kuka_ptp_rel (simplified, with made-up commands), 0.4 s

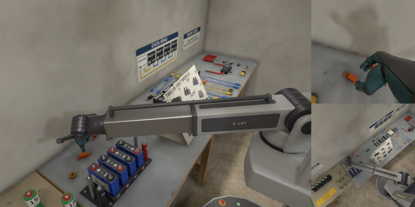R joints -32 84 292 -35 -70 71, 803 366 70, 0 -1 -100, 86 -51 1, 38, tips 15 21 122, 24 74 123, 6 74 123, -9 31 79, -18 32 70. Torso joints 698. Base. Camera 138 752 762, 46 -70 -55, -84 -55 0

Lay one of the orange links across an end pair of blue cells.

PTP_REL {A1 -0.16, A2 -3.57, A3 11.4, A4 -0.87, A5 2.81, A6 2.39}
GRIP(37.9)
